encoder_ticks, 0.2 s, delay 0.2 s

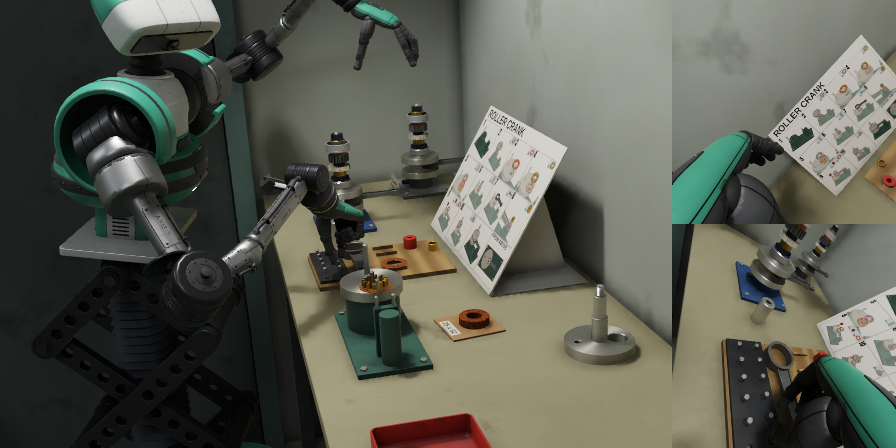R joints 40 33 -54 123 48 -71 0, 376 28 53, 1 3 -100, 40 92 3, 5, tips 15 32 124, 15 62 125, 6 43 74, -9 40 66, -21 39 60. L joints 105 71 -60 112 82 -94 38, 480 295 384, 0 -1 -100, -100 1 0, 96, tips 15 12 123, 21 -106 124, 4 -106 125, -13 -107 122, -28 -104 102. Torso joints 228. Base. Camera 581 -1564 660, -12 94 -32, 99 10 -8
2502,2424,1435,3449,2591,1240,2052,5,15,32,124,15,62,125,6,43,74,-9,40,66,-21,39,60,3243,2856,1369,3319,2983,977,2476,96,15,12,123,21,-106,124,4,-106,125,-13,-107,122,-28,-104,102,228,0,0,2048

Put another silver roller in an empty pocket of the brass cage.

2498,2412,1426,3434,2577,1250,2050,6,15,33,125,15,61,125,6,43,74,-10,40,65,-21,39,59,3243,2857,1369,3319,2983,977,2476,96,15,12,123,21,-106,124,4,-106,125,-13,-107,122,-28,-104,102,228,0,0,2048
